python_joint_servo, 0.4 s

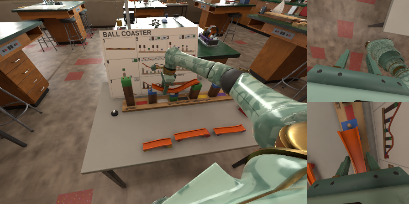R joints 76 46 -66 66 111 -101 -22, 595 -360 873, 6 15 -99, 93 -36 0, 47. L joints 83 74 -73 125 125 -114 62, 396 333 961, 1 -1 -100, -43 -90 0, 50. Torso joints 295. Base. Head -29 46. Camera 153 -40 1331, 60 -34 -72, -49 -87 0
right.servo_j([1.321, 0.800, -1.156, 1.146, 1.943, -1.755, -0.381])
right.gripper.move(0.047)
left.servo_j([1.446, 1.298, -1.271, 2.176, 2.179, -1.990, 1.080])
left.gripper.move(0.050)
torso.move(0.295)
base.move(0.000, 0.000, 0.000)
head.move(-0.514, 0.806)

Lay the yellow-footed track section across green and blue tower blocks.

right.servo_j([1.352, 0.813, -1.156, 1.172, 1.977, -1.801, -0.342])
left.servo_j([1.446, 1.298, -1.271, 2.176, 2.179, -1.989, 1.080])
